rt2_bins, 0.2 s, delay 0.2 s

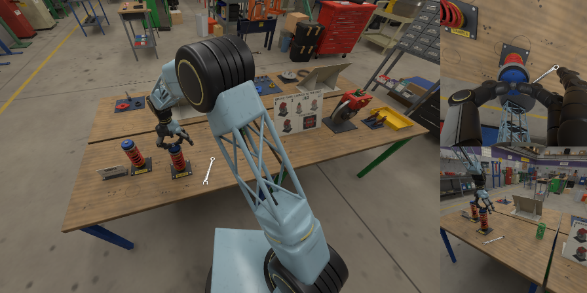R 599 495 244, 0 0 -100, 53 -85 0, 11, tips 0 -19 158, 30 94 176, 0 16 161, -30 94 176. Camera 17 207 935, 65 3 -76, 5 -100 0

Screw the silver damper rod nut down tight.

0 126 126 153 128 128 128 231 128 128 128 128 128 128 128 129 128 128 128 128
